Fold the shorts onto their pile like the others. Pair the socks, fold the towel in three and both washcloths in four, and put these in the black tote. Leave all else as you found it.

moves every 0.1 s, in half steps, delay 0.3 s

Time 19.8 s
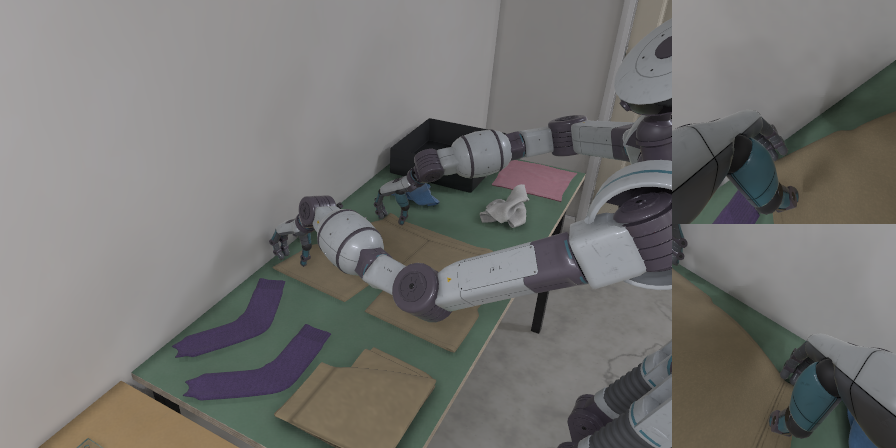C531 R540760686498600501421498561057t522520653i530597655m506597654e676684678 L460760629498600502579503439056t521480653i530404655m506403654e542706514

R500512500 L500512500
R500506500
hold
hold
hold
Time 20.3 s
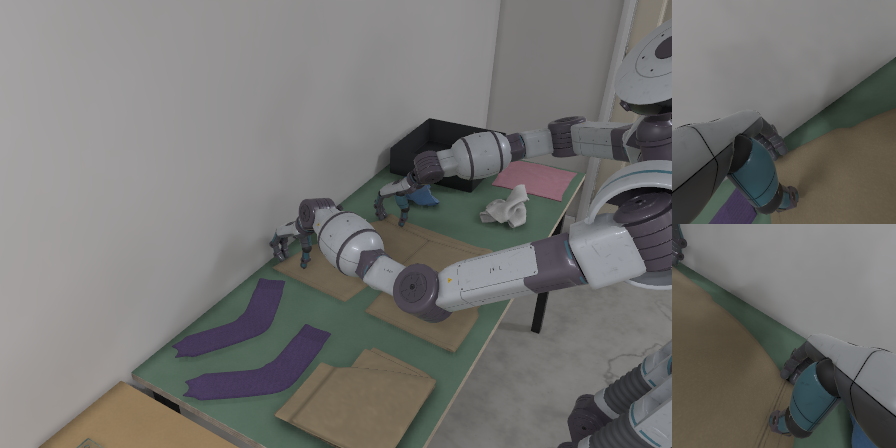C531 R540761686498600501421498561057t522520653i530597655m506597654e676685678 L459762629498600501579503439056t521480653i530404655m506403654e543707515

R500504500 L500504500
R500508500 L500506500
L500506500
hold
hold
hold
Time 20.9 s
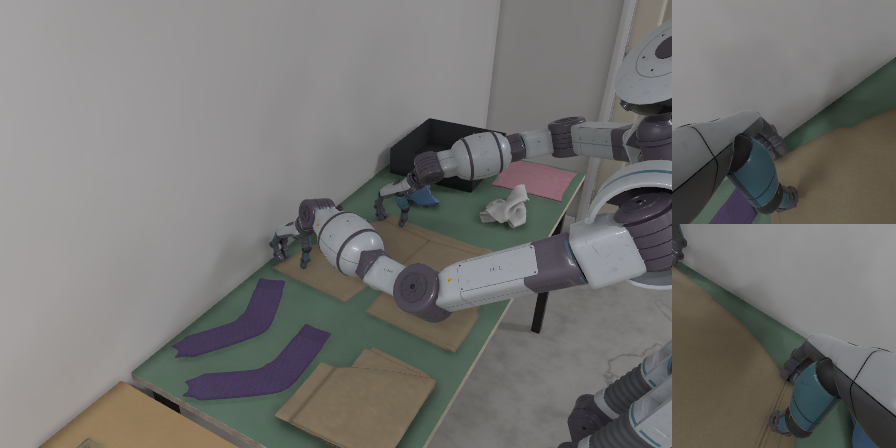C531 R540762686498600501421498561057t522520653i530597655m506597654e676685678 L459762629498600502579503439056t521480653i530404655m506403654e543707515

Rt500500501
L500502500
R500504500 L500504500
R500508500 L500508500
R500510500
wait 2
R502506502t501499500 L498504502
